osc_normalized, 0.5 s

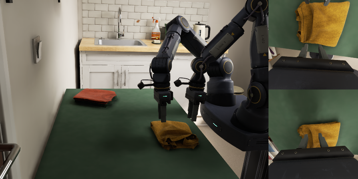R 447 101 97, -6 13 -99, -2 -99 -13, 37. L 314 101 98, 8 13 -99, -1 -99 -13, 37. Base. Camera 726 1060 551, -15 -94 -32, -99 14 4

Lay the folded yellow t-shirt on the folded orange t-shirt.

[0.007, -0.391, -0.054, 0.041, -0.010, -0.001, 0.38, -0.010, -0.387, -0.052, 0.031, 0.001, 0.000, 0.38, 0.000, 0.000, 0.000]
